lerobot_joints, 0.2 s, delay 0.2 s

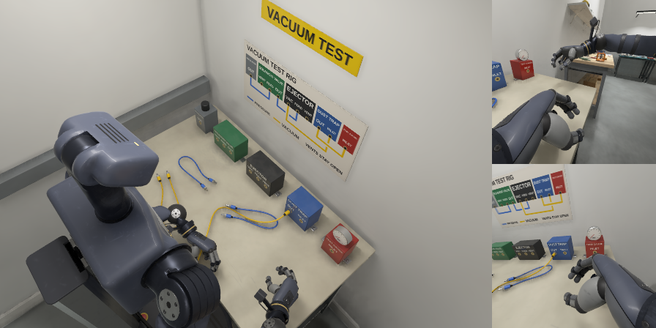R joints -36 15 19 123 73 -47 -5, 350 -233 134, 21 71 -67, 98 -16 13, 26, tips 15 26 125, 24 67 125, 6 68 125, -10 40 66, -21 39 60. L joints -23 16 -28 112 66 -58 -31, 196 -48 71, -44 -57 -69, -63 75 -22, 27, tips 15 -26 124, 24 -68 125, 6 -67 125, -10 -40 66, -21 -39 60. Torso joints 871. Base. Camera 14 -461 1246, 41 46 -79, 75 -66 1
{"right_j1.pos": -35.7, "right_j2.pos": 15.1, "right_j3.pos": 19.2, "right_j4.pos": 122.6, "right_j5.pos": 73.3, "right_j6.pos": -47.3, "right_j7.pos": -4.6, "right_grip.pos": 27, "right_thumb_x.pos": 14.8, "right_thumb_y.pos": 26.0, "right_thumb_z.pos": 124.5, "right_index_x.pos": 23.8, "right_index_y.pos": 67.0, "right_index_z.pos": 125.2, "right_middle_x.pos": 6.1, "right_middle_y.pos": 67.6, "right_middle_z.pos": 125.1, "right_ring_x.pos": -9.7, "right_ring_y.pos": 40.2, "right_ring_z.pos": 66.1, "right_little_x.pos": -21.4, "right_little_y.pos": 38.9, "right_little_z.pos": 59.6, "left_j1.pos": -22.7, "left_j2.pos": 15.7, "left_j3.pos": -27.7, "left_j4.pos": 112.4, "left_j5.pos": 66.0, "left_j6.pos": -58.2, "left_j7.pos": -30.6, "left_grip.pos": 28, "left_thumb_x.pos": 15.1, "left_thumb_y.pos": -25.6, "left_thumb_z.pos": 124.0, "left_index_x.pos": 23.7, "left_index_y.pos": -67.8, "left_index_z.pos": 125.1, "left_middle_x.pos": 6.5, "left_middle_y.pos": -67.4, "left_middle_z.pos": 125.5, "left_ring_x.pos": -9.7, "left_ring_y.pos": -40.1, "left_ring_z.pos": 66.1, "left_little_x.pos": -21.4, "left_little_y.pos": -39.3, "left_little_z.pos": 60.0, "t1.pos": 871.3, "forward.pos": 0.0, "left.pos": 0.0, "turn_left.pos": 0.0}

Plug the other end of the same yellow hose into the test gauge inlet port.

{"right_j1.pos": -35.6, "right_j2.pos": 15.1, "right_j3.pos": 19.1, "right_j4.pos": 122.4, "right_j5.pos": 73.3, "right_j6.pos": -47.2, "right_j7.pos": -4.8, "right_grip.pos": 27, "right_thumb_x.pos": 15.2, "right_thumb_y.pos": 25.8, "right_thumb_z.pos": 124.1, "right_index_x.pos": 23.8, "right_index_y.pos": 67.1, "right_index_z.pos": 125.3, "right_middle_x.pos": 6.0, "right_middle_y.pos": 66.9, "right_middle_z.pos": 125.2, "right_ring_x.pos": -9.7, "right_ring_y.pos": 40.2, "right_ring_z.pos": 66.1, "right_little_x.pos": -21.2, "right_little_y.pos": 38.9, "right_little_z.pos": 59.7, "left_j1.pos": -34.2, "left_j2.pos": 16.1, "left_j3.pos": -22.0, "left_j4.pos": 116.8, "left_j5.pos": 68.5, "left_j6.pos": -52.5, "left_j7.pos": -59.5, "left_grip.pos": 28, "left_thumb_x.pos": 15.4, "left_thumb_y.pos": -25.0, "left_thumb_z.pos": 124.3, "left_index_x.pos": 23.9, "left_index_y.pos": -68.2, "left_index_z.pos": 125.4, "left_middle_x.pos": 5.9, "left_middle_y.pos": -67.8, "left_middle_z.pos": 125.2, "left_ring_x.pos": -9.8, "left_ring_y.pos": -40.1, "left_ring_z.pos": 65.7, "left_little_x.pos": -21.2, "left_little_y.pos": -39.2, "left_little_z.pos": 59.4, "t1.pos": 872.6, "forward.pos": 0.0, "left.pos": 0.0, "turn_left.pos": 0.0}
